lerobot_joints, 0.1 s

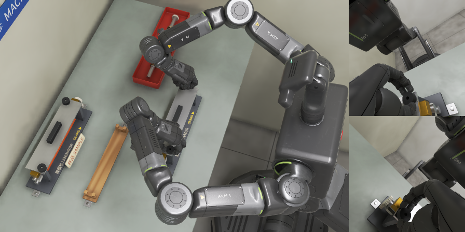R joints 124 14 -123 68 -38 108 33, 488 -130 117, 0 0 -100, -98 -20 0, 20, tips 15 30 124, 24 63 125, 6 66 125, -10 43 56, -22 42 51. L joints 108 30 -92 83 132 -107 -110, 446 135 117, 0 -1 -100, 98 21 0, 19, tips 15 -31 124, 24 -64 125, 6 -67 125, -10 -43 56, -22 -42 51. Torso joints 181. Base. Camera 219 784 1456, 16 -49 -85, -95 -33 1
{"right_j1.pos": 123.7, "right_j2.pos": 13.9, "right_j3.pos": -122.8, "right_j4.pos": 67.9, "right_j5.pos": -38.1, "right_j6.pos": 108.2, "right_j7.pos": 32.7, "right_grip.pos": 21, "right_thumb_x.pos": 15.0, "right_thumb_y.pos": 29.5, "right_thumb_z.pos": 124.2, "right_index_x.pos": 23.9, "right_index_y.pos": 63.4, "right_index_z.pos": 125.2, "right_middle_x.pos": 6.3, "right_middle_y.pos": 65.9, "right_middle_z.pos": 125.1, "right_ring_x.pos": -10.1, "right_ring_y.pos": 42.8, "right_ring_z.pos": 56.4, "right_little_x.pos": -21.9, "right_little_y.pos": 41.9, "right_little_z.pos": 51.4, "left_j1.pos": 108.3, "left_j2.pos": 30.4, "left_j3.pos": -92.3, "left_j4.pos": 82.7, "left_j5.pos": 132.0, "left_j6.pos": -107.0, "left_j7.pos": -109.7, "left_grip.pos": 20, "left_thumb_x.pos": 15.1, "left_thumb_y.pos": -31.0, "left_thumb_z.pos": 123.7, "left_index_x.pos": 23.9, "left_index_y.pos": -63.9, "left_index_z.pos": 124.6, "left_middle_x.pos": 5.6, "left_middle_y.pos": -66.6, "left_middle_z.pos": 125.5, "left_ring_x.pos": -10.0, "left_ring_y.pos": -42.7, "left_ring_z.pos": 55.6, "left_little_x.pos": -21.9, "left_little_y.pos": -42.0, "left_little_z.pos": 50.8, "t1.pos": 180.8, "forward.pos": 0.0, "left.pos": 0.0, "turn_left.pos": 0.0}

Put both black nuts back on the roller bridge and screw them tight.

{"right_j1.pos": 125.0, "right_j2.pos": 20.0, "right_j3.pos": -124.9, "right_j4.pos": 70.4, "right_j5.pos": -28.0, "right_j6.pos": 97.7, "right_j7.pos": 54.6, "right_grip.pos": 6, "right_thumb_x.pos": 15.0, "right_thumb_y.pos": 40.1, "right_thumb_z.pos": 121.1, "right_index_x.pos": 22.8, "right_index_y.pos": 58.2, "right_index_z.pos": 123.8, "right_middle_x.pos": 6.2, "right_middle_y.pos": 59.5, "right_middle_z.pos": 123.1, "right_ring_x.pos": -10.2, "right_ring_y.pos": 42.9, "right_ring_z.pos": 56.0, "right_little_x.pos": -21.9, "right_little_y.pos": 41.9, "right_little_z.pos": 50.4, "left_j1.pos": 115.4, "left_j2.pos": 22.8, "left_j3.pos": -102.7, "left_j4.pos": 81.9, "left_j5.pos": 130.2, "left_j6.pos": -113.7, "left_j7.pos": -136.0, "left_grip.pos": 4, "left_thumb_x.pos": 13.0, "left_thumb_y.pos": -44.8, "left_thumb_z.pos": 119.2, "left_index_x.pos": 22.8, "left_index_y.pos": -59.3, "left_index_z.pos": 123.0, "left_middle_x.pos": 5.6, "left_middle_y.pos": -54.8, "left_middle_z.pos": 121.1, "left_ring_x.pos": -10.2, "left_ring_y.pos": -42.9, "left_ring_z.pos": 55.3, "left_little_x.pos": -21.5, "left_little_y.pos": -42.0, "left_little_z.pos": 50.8, "t1.pos": 181.0, "forward.pos": -0.1, "left.pos": 0.0, "turn_left.pos": 0.0}
